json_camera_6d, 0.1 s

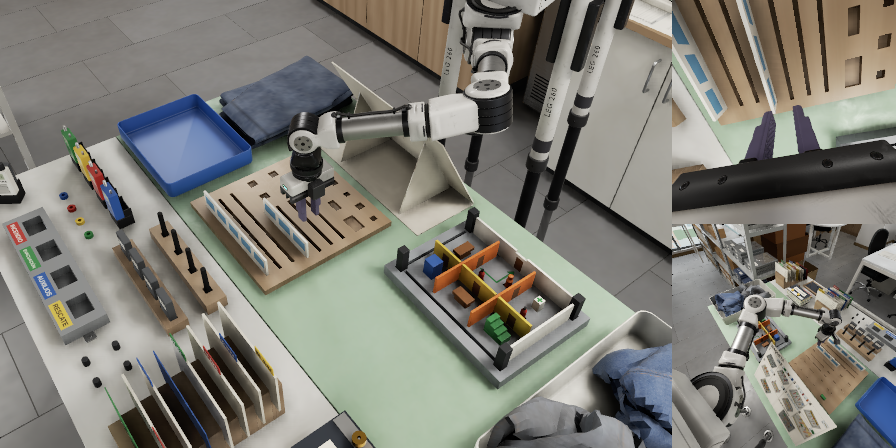R -61 -27 1433, 0 70 72, 81 -43 41, 23. Base. Camera 1138, 0 -70 -71
{"arm": {"position": [-0.061, -0.027, 1.433], "rotation": [-0.591, -0.578, 0.562, 0.806, -0.426, 0.410], "gripper": 0.023}, "base": [0.000, 0.000, 0.000]}

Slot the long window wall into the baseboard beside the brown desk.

{"arm": {"position": [-0.119, -0.034, 1.440], "rotation": [-0.591, -0.579, 0.562, 0.807, -0.421, 0.415], "gripper": 0.023}, "base": [0.000, 0.000, 0.000]}
